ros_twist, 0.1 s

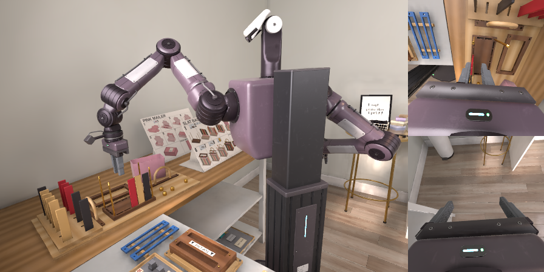R 322 -479 -6, 40 -55 -73, -81 -59 0, 110. L 172 568 188, 0 0 -100, 88 47 0, 24. Base. Camera -721 499 542, 92 -28 -27, -31 -95 -6

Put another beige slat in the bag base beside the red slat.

right_twist: {linear: {x: 0.001, y: 0.006, z: 0.003}, angular: {x: 0.00, y: 0.00, z: 0.00}}
right_gripper: {position: 0.110}
left_twist: {linear: {x: -0.053, y: 0.243, z: 0.016}, angular: {x: 0.00, y: 0.00, z: 0.00}}
left_gripper: {position: 0.024}
cmd_vel: {linear: {x: 0.000, y: 0.000}, angular: {z: 0.00}}
